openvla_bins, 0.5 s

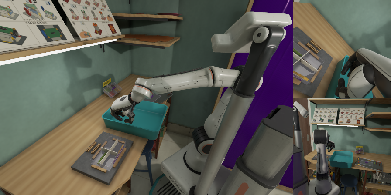R -129 137 798, 6 75 66, -92 -22 33, 3, tips 24 49 154, 25 85 156, 9 62 105, -14 57 94, -31 56 84. Base. Camera 652, 4 -87 -49

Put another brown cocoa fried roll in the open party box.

180 82 208 99 140 146 4 128 128 128 128 128 128 128 128 128 128 128 128 128 128 128 128 128 128
